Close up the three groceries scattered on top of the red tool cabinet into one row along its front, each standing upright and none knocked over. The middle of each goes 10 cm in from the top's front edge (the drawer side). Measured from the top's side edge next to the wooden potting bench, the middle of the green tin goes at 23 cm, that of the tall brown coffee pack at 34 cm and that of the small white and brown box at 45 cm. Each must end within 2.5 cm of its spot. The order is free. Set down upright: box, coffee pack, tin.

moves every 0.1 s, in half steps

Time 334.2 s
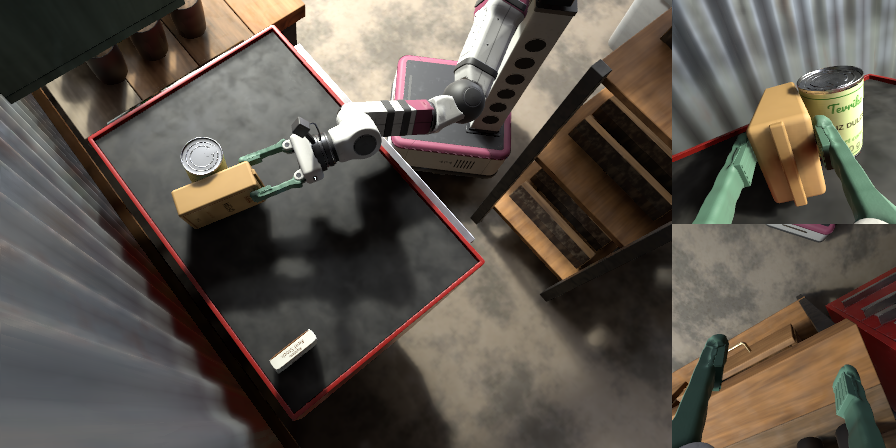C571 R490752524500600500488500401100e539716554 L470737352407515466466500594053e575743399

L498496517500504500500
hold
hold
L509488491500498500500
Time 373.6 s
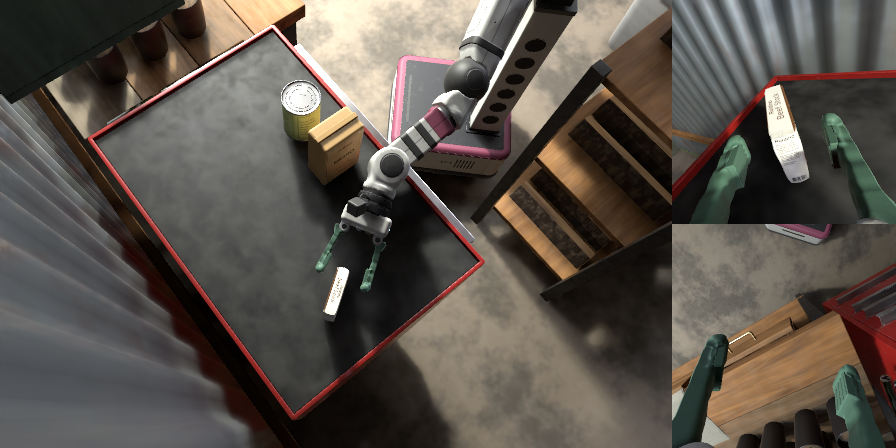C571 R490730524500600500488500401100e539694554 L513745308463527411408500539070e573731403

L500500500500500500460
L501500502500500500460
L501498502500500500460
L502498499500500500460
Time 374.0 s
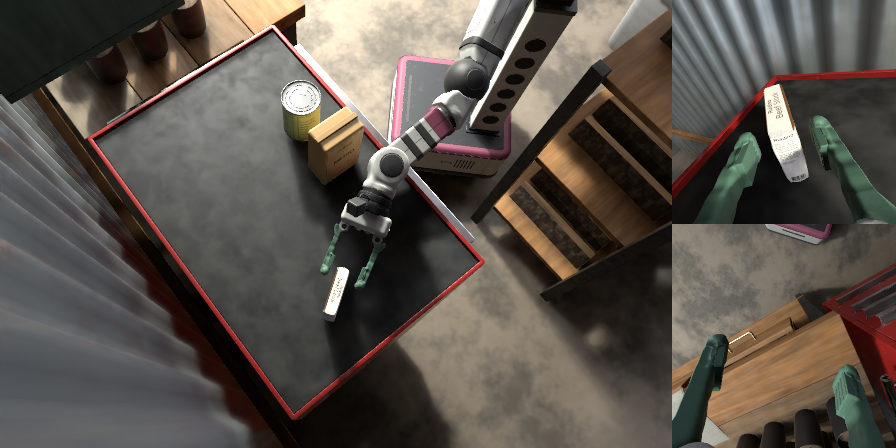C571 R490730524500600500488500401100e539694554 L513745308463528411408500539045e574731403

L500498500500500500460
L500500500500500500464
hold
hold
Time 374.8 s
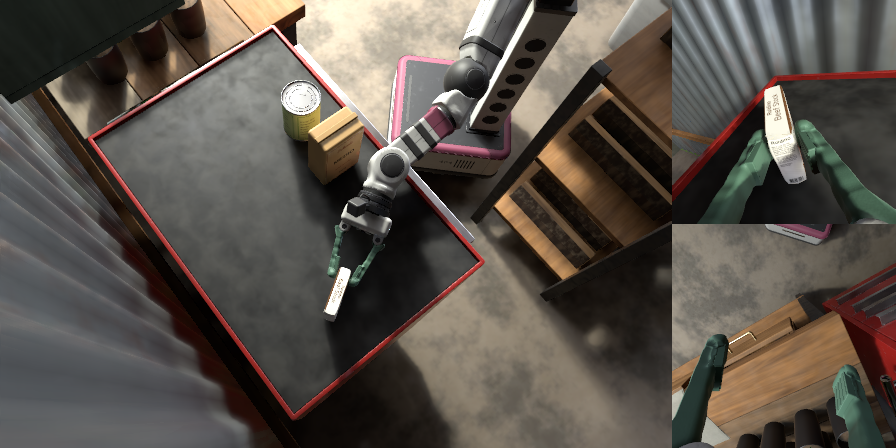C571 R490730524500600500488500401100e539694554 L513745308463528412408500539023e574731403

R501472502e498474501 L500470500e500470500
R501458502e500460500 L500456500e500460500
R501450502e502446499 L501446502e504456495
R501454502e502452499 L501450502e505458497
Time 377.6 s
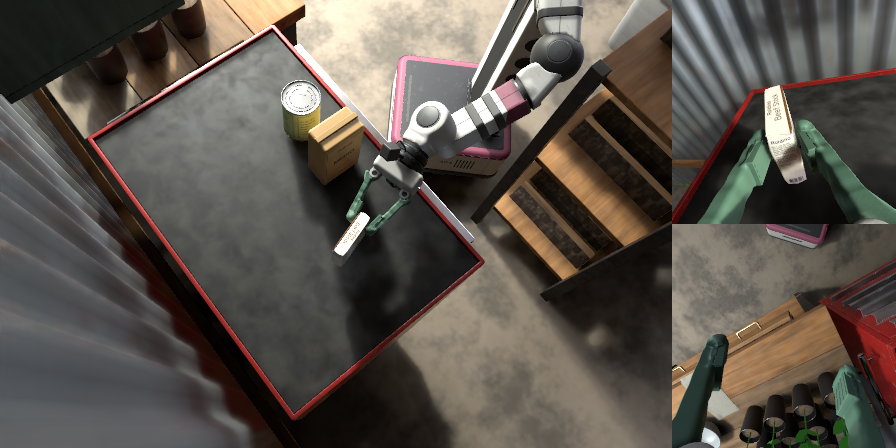C571 R490701524500600500489500401100e539664554 L521733331440527425422500562023e607702397

L530530572500522500500
L528526562502520499500
L527522556500516500500
L525520548500514500500
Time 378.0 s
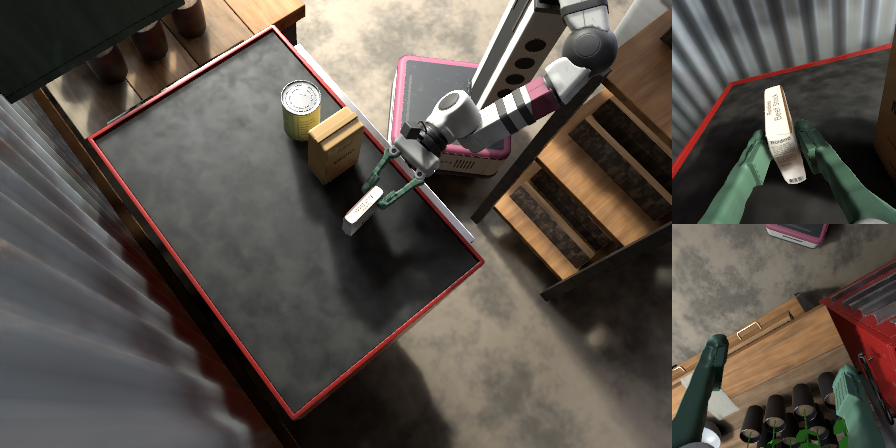C571 R490701524500600500488500401100e539664554 L528739346430527434431501573023e618696397

L520522539500512500500
L516520528500510500500
L512518519500508500500
L508516512
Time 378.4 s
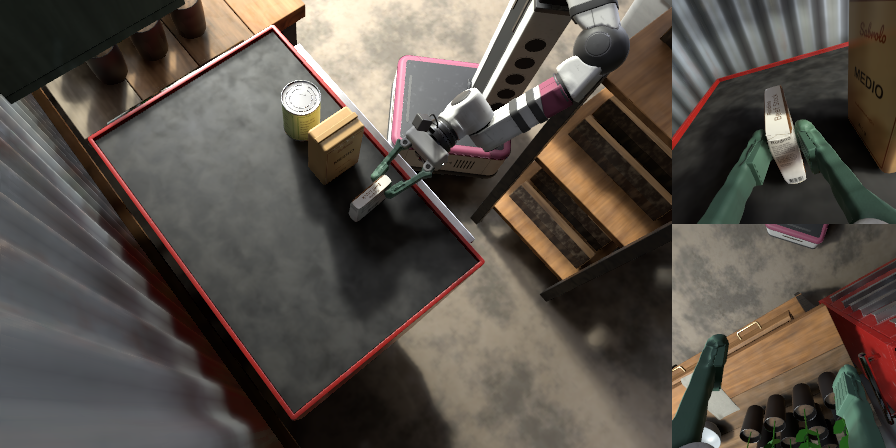C571 R490701524500600500488500401100e539664554 L532744352425527439437500578023e622696398

L505512506502502499500
hold
L501502502
hold
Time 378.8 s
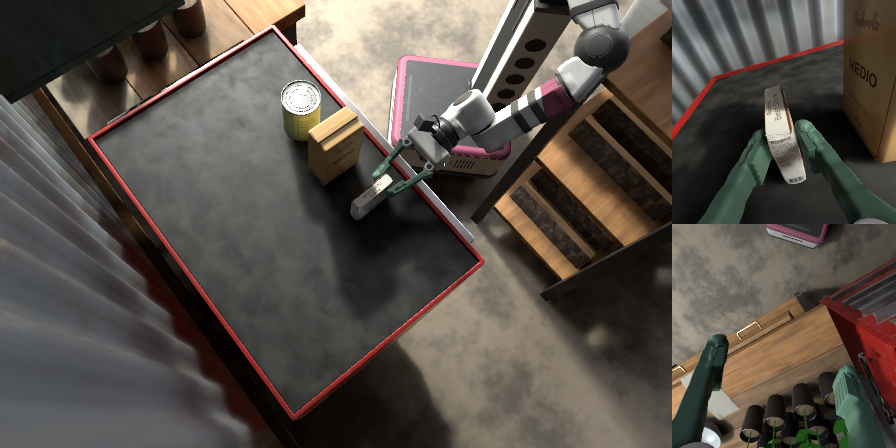C571 R490701524500600500488500401100e539664554 L532745353425527440438500578023e622697398

hold
L500500500500500500500
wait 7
L500500500500500500527
hold
hold
hold
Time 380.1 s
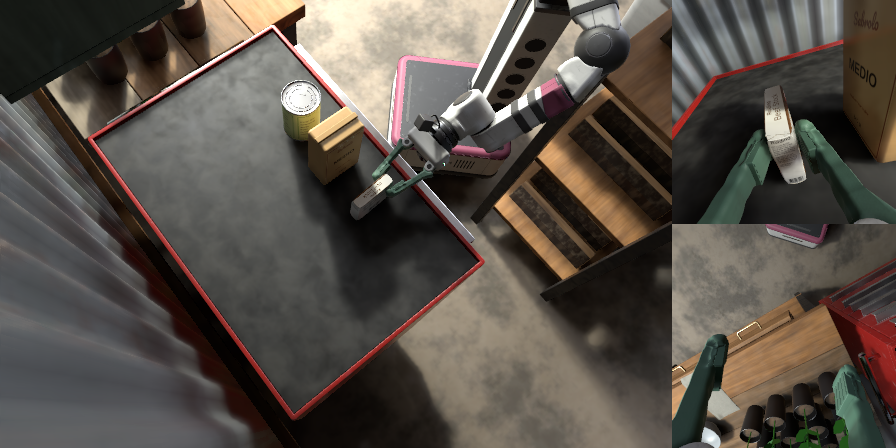C571 R490701524500600500488500401100e539664554 L532745353425528440438500578026e622697398

hold
hold
hold
hold
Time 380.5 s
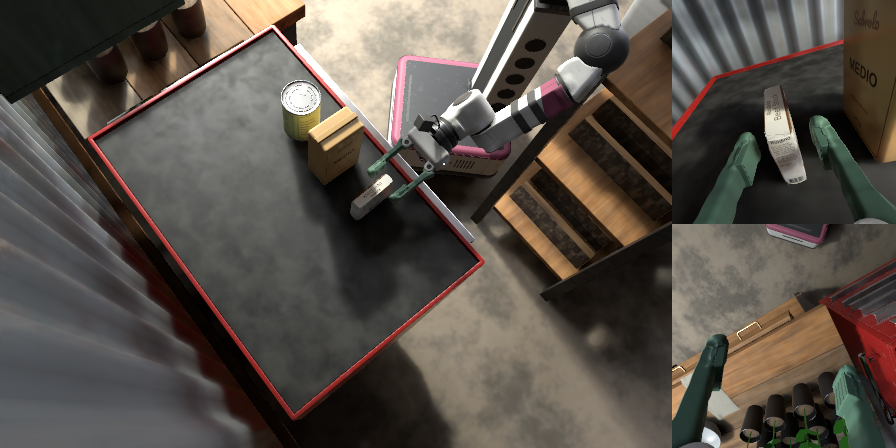C571 R490701524500600500488500401100e539664554 L532745353425528440438500578050e622697398

hold
hold
L515496512
L531490525
L542484533498500501500
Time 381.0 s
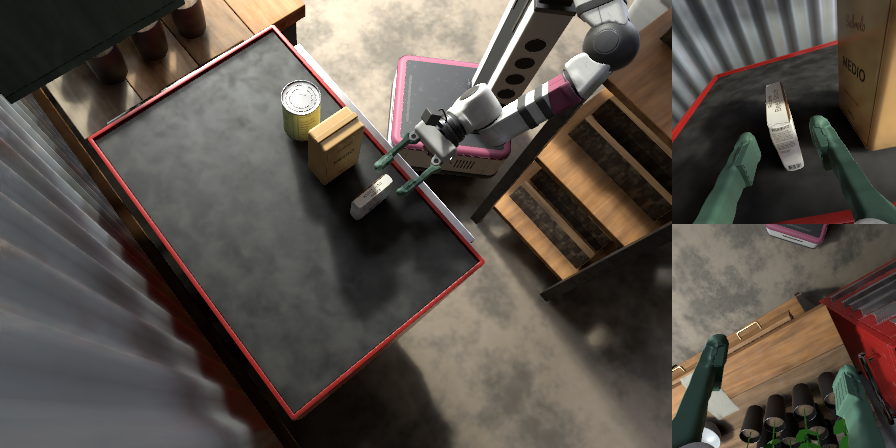C571 R490701524500600500488500401100e539664554 L537744357425528440438500578050e625694398

L546482537
L542484533
L532488526499500503500
L516494514
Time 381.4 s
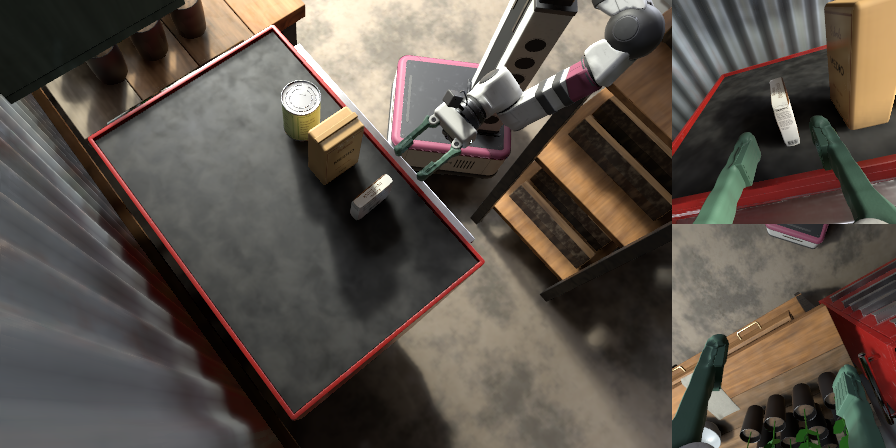C571 R490701524500600500488500401100e539664554 L545741363425526440438500578050e630685398

hold
hold
hold
hold
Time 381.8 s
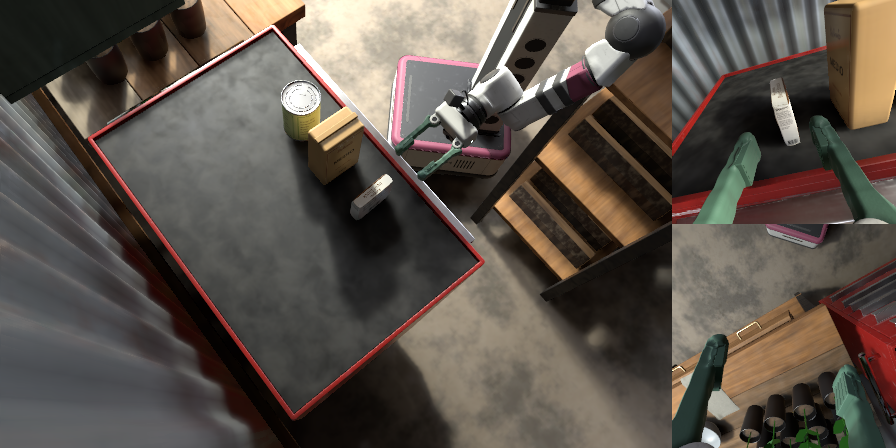C571 R490701524500600500488500401100e539664554 L545741363424526440438500578050e630685398

hold
hold
hold
hold
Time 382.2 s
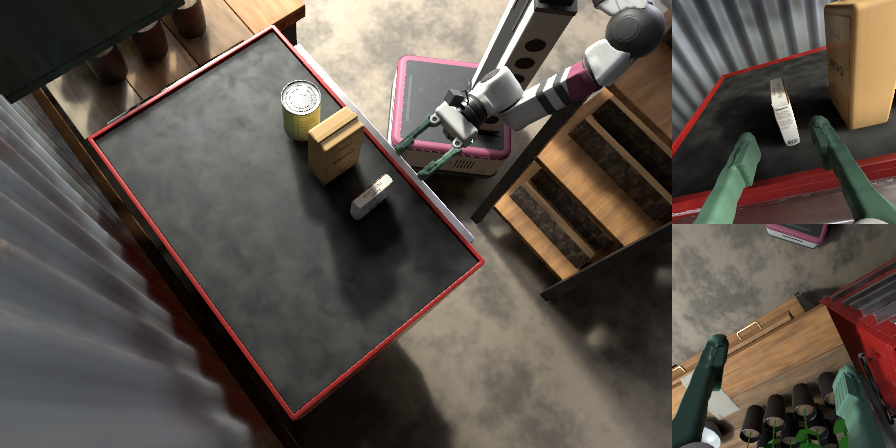C571 R490701524500600500488500401100e539664554 L545741363424526440438500578050e630685398

hold
hold
hold
hold
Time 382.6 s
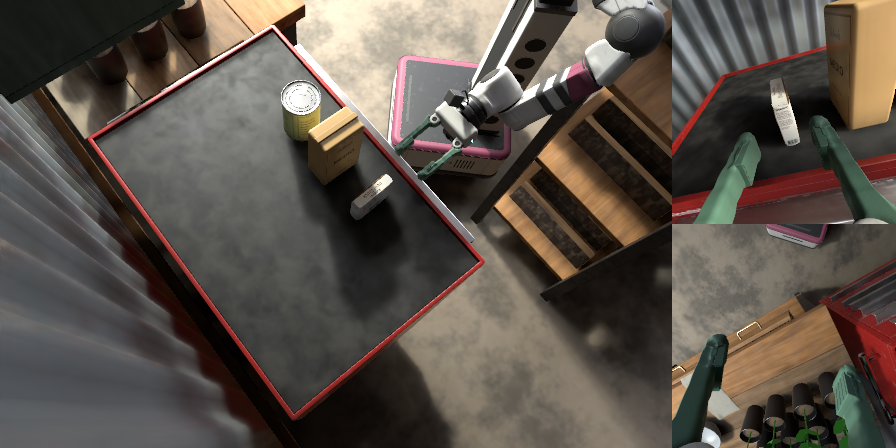C571 R490701524500600500488500401100e539664554 L545741363424526440438500578050e630685398

done
